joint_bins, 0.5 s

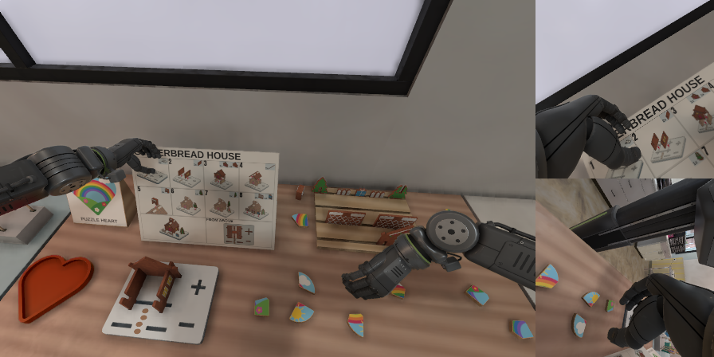R joints 50 72 -71 125 110 -61 -122, 336 -171 194, 34 40 -85, -85 53 -9, 36, tips 12 15 104, 17 64 106, 3 64 106, -11 64 102, -23 65 92. L joints 82 85 -95 114 46 -22 58, 542 341 301, 38 -25 -89, -92 3 -40, 29, tips 13 -18 104, 18 -60 105, 4 -60 105, -11 -60 102, -23 -62 92. Torso joints 889. Base. Camera 133 8 700, 69 6 -72, 9 -100 0

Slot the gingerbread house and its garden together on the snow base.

137 136 132 128 114 130 195 114 128 128 128 128 128 128 128 128 128 128 128 128 128 128 128 128 128 128 128 128 128 128 92 128 128 128 128 128 128 128 128 128 128 128 128 128 128 128 128 128 128 128
